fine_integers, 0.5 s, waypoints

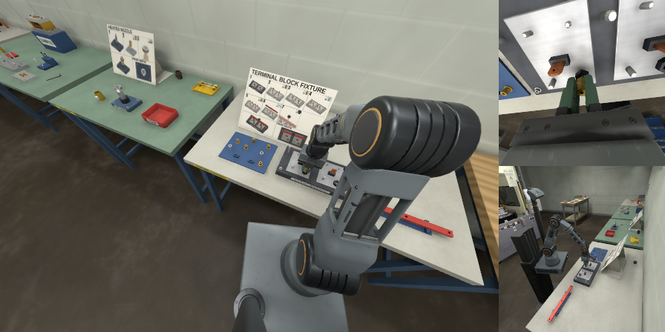R 425 -30 80, 0 0 -100, -33 -94 0, 13. Base. Camera 11 174 671, 55 6 -83, 10 -99 0
42466,-3026,7965,-30949,5335,-74,1307,0,0,0

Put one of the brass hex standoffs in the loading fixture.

42311,-3032,6952,-30948,5336,-72,7,1,0,0
